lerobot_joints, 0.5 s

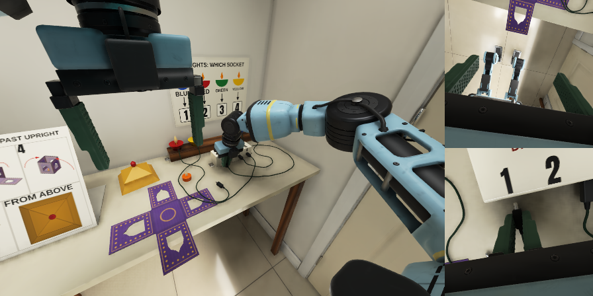R joints -35 144 56 72 105 -62 31, 687 -311 818, 25 0 -97, -1 -100 0, 12. L joints 160 2 -81 75 123 -107 80, 429 -48 1104, 0 0 -100, 0 -100 0, 110. Torso joints 277. Base. Camera 232 -44 1202, 76 -42 -50, -48 -88 0
{"right_j1.pos": -35.4, "right_j2.pos": 144.0, "right_j3.pos": 55.5, "right_j4.pos": 72.0, "right_j5.pos": 105.2, "right_j6.pos": -61.8, "right_j7.pos": 31.3, "right_grip.pos": 11, "left_j1.pos": 160.1, "left_j2.pos": 1.8, "left_j3.pos": -81.4, "left_j4.pos": 74.6, "left_j5.pos": 122.6, "left_j6.pos": -106.8, "left_j7.pos": 80.3, "left_grip.pos": 100, "t1.pos": 277.4, "forward.pos": 0.0, "left.pos": 0.0, "turn_left.pos": 0.0}

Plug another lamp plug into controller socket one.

{"right_j1.pos": -38.9, "right_j2.pos": 145.3, "right_j3.pos": 60.2, "right_j4.pos": 66.7, "right_j5.pos": 103.6, "right_j6.pos": -64.2, "right_j7.pos": 28.9, "right_grip.pos": 0, "left_j1.pos": 160.0, "left_j2.pos": 1.8, "left_j3.pos": -81.4, "left_j4.pos": 74.6, "left_j5.pos": 122.6, "left_j6.pos": -106.7, "left_j7.pos": 80.3, "left_grip.pos": 100, "t1.pos": 277.9, "forward.pos": 0.0, "left.pos": 0.0, "turn_left.pos": 0.0}
